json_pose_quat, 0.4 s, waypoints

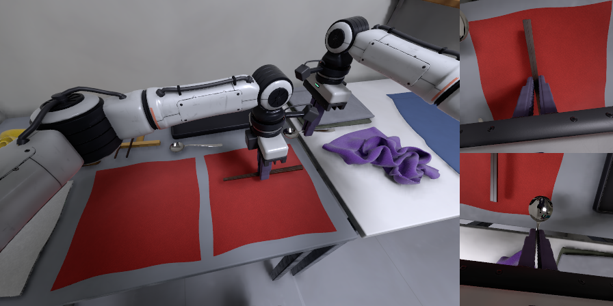R 588 -240 83, 0 0 -100, 98 18 0, 6. L 457 -93 43, 2 -9 -100, -98 -18 0, 11. Base. Head 0 48. Camera 149 0 467, 67 0 -74, 0 -100 0
{"right": {"position": [0.588, -0.240, 0.083], "rotation": [0.001, 0.640, 0.768, 0.001], "gripper": 0.006}, "left": {"position": [0.457, -0.093, 0.043], "rotation": [0.027, 0.768, -0.638, 0.034], "gripper": 0.011}, "base": [0.000, 0.000, 0.000], "head": [-0.001, 0.839]}

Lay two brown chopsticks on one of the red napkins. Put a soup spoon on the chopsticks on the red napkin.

{"right": {"gripper": 0.005}, "left": {"position": [0.457, -0.093, 0.021], "rotation": [0.028, 0.770, -0.637, 0.036], "gripper": 0.008}}
